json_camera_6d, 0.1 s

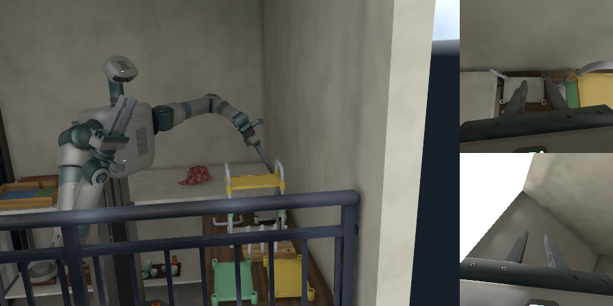R -318 -164 1251, 45 -88 -18, 37 0 93, 40. L 191 36 2114, 53 78 33, 20 26 -95, 43. Base. Camera 972, -5 -96 -27
{"right": {"position": [-0.318, -0.164, 1.251], "rotation": [0.816, 0.481, -0.322, 0.368, 0.000, 0.930], "gripper": 0.040}, "left": {"position": [0.191, 0.036, 2.114], "rotation": [0.822, -0.569, 0.020, 0.201, 0.256, -0.945], "gripper": 0.043}, "base": [0.000, 0.000, 0.000]}

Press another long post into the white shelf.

{"right": {"position": [-0.319, -0.164, 1.251], "rotation": [0.815, 0.480, -0.323, 0.367, 0.002, 0.930], "gripper": 0.040}, "left": {"position": [0.179, 0.030, 2.039], "rotation": [0.823, -0.568, 0.020, 0.200, 0.256, -0.946], "gripper": 0.043}, "base": [0.000, 0.000, 0.000]}
